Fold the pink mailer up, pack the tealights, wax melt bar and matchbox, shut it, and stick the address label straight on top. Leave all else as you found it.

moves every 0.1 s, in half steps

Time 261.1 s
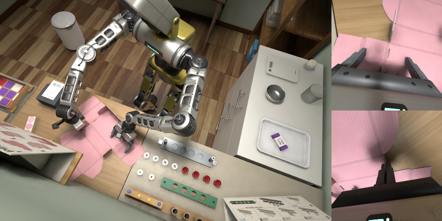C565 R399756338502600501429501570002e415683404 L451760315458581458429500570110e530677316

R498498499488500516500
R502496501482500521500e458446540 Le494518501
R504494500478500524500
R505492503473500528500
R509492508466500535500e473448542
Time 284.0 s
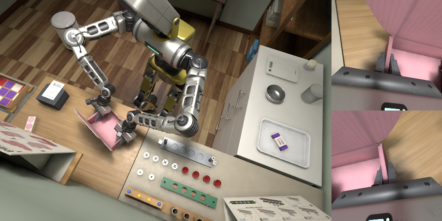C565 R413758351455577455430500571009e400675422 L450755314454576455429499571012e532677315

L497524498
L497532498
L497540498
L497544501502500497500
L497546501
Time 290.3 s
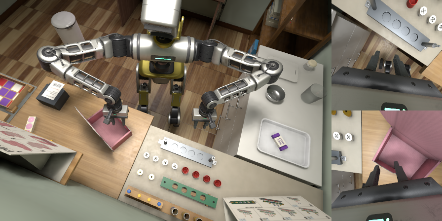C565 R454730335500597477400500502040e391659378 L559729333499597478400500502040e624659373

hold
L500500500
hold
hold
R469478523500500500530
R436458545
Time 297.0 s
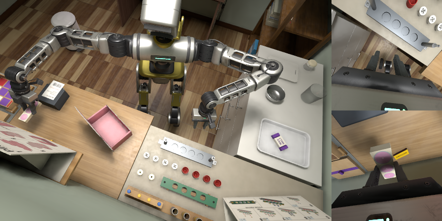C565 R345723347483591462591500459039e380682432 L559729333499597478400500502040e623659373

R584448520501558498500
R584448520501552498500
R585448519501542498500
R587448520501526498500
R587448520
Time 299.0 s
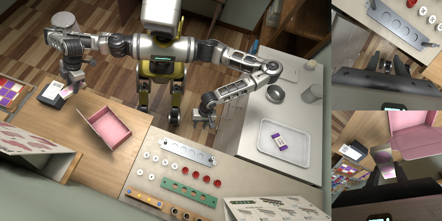C565 R406688360471591471570500429039e378673422 L559729333499597478400500502040e624659373

R517498499e503488488
R517498499e502492489
R517496499e502490489
R516498501e500488488 Le499498502
R519498500e503478499
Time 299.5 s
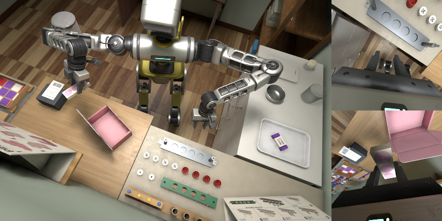C565 R411688360471591471570500429039e379670419 L559730333499597478400500502040e623659373

R526500500e509442520
R534500495e518412528
R539502494e523410519
R539504494e523428505
R537504495
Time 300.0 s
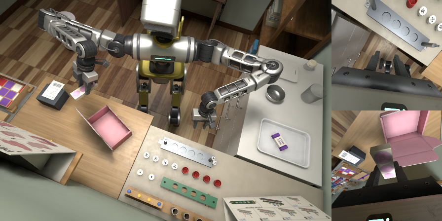C565 R420688359471591471570500429039e383651423 L559729333499597478400500502040e623658373

R549512486
R570528476
R576546463
R565562454
R550574447e553454398
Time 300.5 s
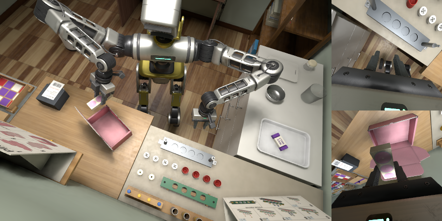C565 R436700350470591472570501429039e396628410 L559729333500597478400500502040e623658373

R540578445e532496387
R534580443e517530380
R530582441e512552384 Le502508501
R530582441e512566392
R529582443e521564404
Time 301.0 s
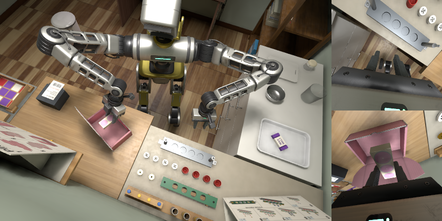C565 R446721335471591472570501429039e403635379 L559730333499597478400500502040e624659373

R521586449e530552419
R508592458e529546436
R498570473
R496532488
hold
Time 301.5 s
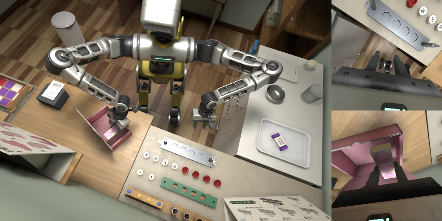C565 R448738328471591471570500429039e409645365 L559729333499597478400500502040e624659373

hold
hold
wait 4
R498498499
hold
hold
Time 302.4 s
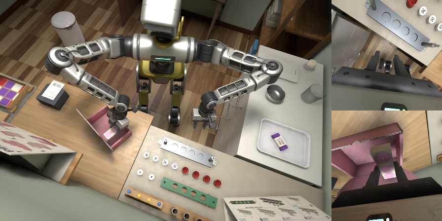C565 R448737328471591471570500429039e409645365 L559729333499597478400500502040e624659373

R496500502
R478504519
R457510534
R452522538
R460536534
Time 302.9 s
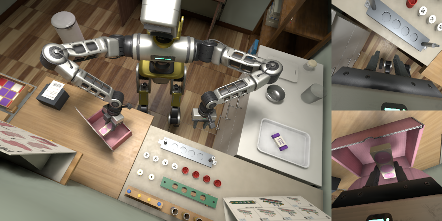C565 R440741334471591471570500429039e402647370 L559729333499597478400500502040e624659373

R478554519
R491566506
R497572501
R500568500
R498546499
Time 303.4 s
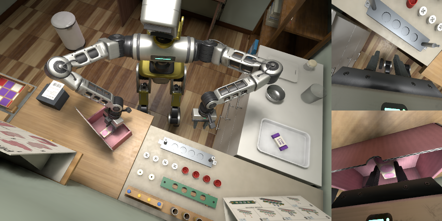C565 R437758336471591471570500429039e403657365 L559729333499597478400500502040e624659373

R498520496
Re505498496
R500500500
hold
hold
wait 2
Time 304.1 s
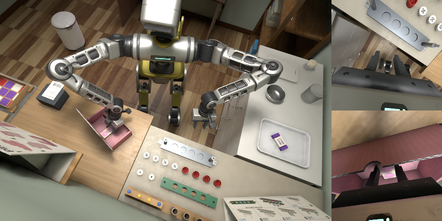C565 R437759336471591471570500429039e403658364 L559729333499597478400500502040e624659373

R500500500500500500508 L500500500500500500538
hold
hold
hold
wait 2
R500494500
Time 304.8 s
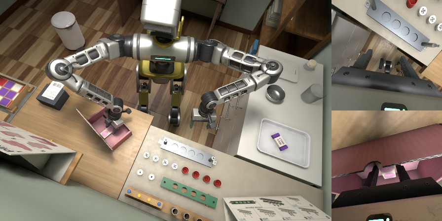C565 R437759336471591471570500429047e403658364 L559730333499597478400500502078e624659373

R500482500
R502456501 L523500498500482504500
R503422502 L564500496498450511500
R503398507 L596500495496428514500
R500390512 L604500493495422516500
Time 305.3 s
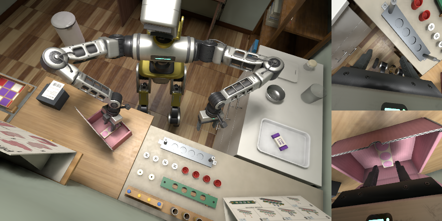C565 R437744336471591471570500429047e400649371 L570730332500597476404493472078e630664383

R490394520 L602502492495420516500
R481398530 L602502492495420516500
R470404540506488506500 L604500493495420516500
R457412546515468514500 L602500492494422517500
R439426547523452519500 L601502493493422519500
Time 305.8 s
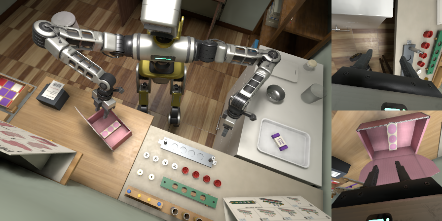C565 R431717345470591472578506437047e390642396 L598730330504596473450478416078e638674403

R420444544525448521500 L602502492493422519500
R421464535523454517500 L588500492493432515500
R438484522517466514500 L563500495494452510500
R452496512514474511500 L545500496495466508500
R457498508512478510500 L540500497497470508500
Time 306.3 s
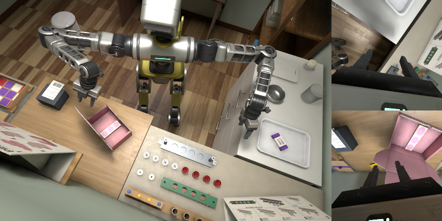C565 R415708352468592476593525472047e379668413 L618730328506595470504470405078e638679413

R457500508512480508500e499606502 L537500498497470508500e498512511
R453500510512480508500e502574515 L540500497496470507500e501514510
R448500514512478510500e502544530 L545500496495466508500
R446498513512476510500e502522537 L550500496495464511500
R445496512513474509500e504516535 L550500496495462511500
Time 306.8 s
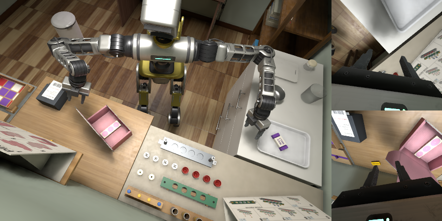C565 R402708355467592479594533495047e379686418 L630730328508595469535468412078e638682416

R435496513515468510500e506518539 L558500494494456513500
R415496517520458513500e508522548 L580500494492440516500
R399496521524450515500e511522545 L597500493490428520500
R393502519528446516500e511522535 L601502493488424523500
R396514507528446516500e507512526 L602502492488424523500
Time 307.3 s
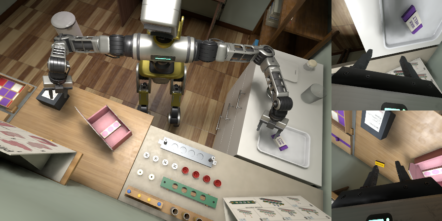C565 R379707360464592483584539538047e381692429 L652730326510594466581473448078e638682416

R405534485529446514500 L602500492488424523500
R418554465527444513500 L600504492485424524500
R439568447527444513500 L600516492485424524500
R457576437529446511500 L593532493487430525500
R466580431529446511500e488464445 L578556493489440521500
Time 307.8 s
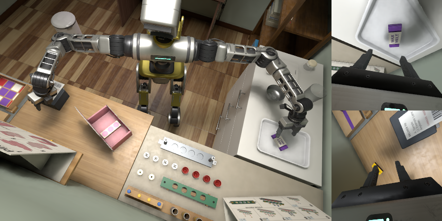C565 R360722350461591489549531581047e380687427 L678734324513592463598493516078e638678408

R468580427529446511500e491458433 L558560494491454513500
R473576423530446509500e493436417 L530536498494476506500
R479574421526450507500e504416393
R486572418521460504500e520406373 Le500502500
R490556427512474503500e531426380
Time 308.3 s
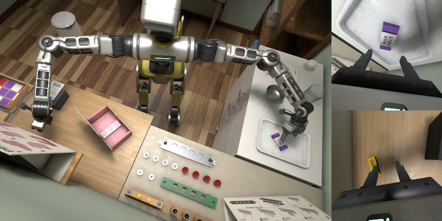C565 R353743331459591495506509599047e380669402 L686741324515591461593500537078e638676402

R494526458505488503500e524464430 L500504500
R499506487
hold
hold
R501500498
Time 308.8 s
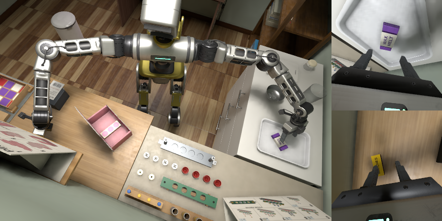C565 R352746325458590494501507600047e383665393 L686742324515591462593500536078e638676403

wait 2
R500502500 L500502500
R500514500e499516502 L500514500e500516500
R500530500e499532502 L500530500e500532500
R500540500e500540500 L500540500e500540500
R500536500e500538500 L500536500e500538500
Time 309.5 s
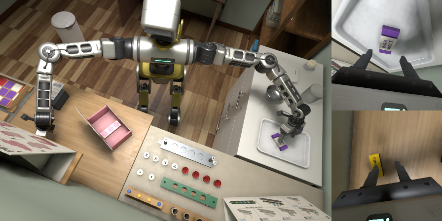C565 R352752325458590494501507600047e383670393 L686747324515591462593500536078e638682403

R500526500e499526502 L500524500e500528500
R500510500
hold
hold
hold
L500502500
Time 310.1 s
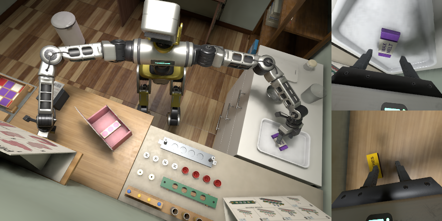C565 R352755325458590494501507600047e383673393 L686750324515591462593500536078e638685403

R500500493500500500513 L500508500
R502500478e514488471 L497520498502498501500
R504500464e522484455 L495528497
R504498460e523488453 L497528498
R504506467e523490456 L499522502
